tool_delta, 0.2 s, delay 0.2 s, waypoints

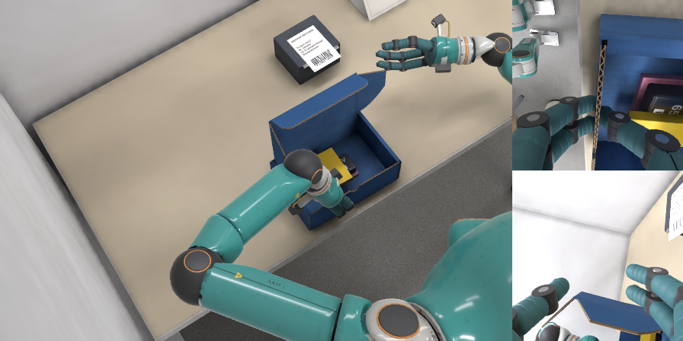R 162 1315 977, -100 -6 -2, -6 96 27, 55, tips 0 -37 145, 12 36 146, -12 36 146. L 50 1450 700, 30 94 17, -52 2 86, 0, tips 0 6 145, 12 -7 146, -12 -7 146. Base. Camera 2315, -8 88 47, 100 9 0

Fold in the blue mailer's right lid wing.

R483500525497502510499t500500500i500500500m500500500 L502500506500500500501t500475485i500521488m500522489 B500500500
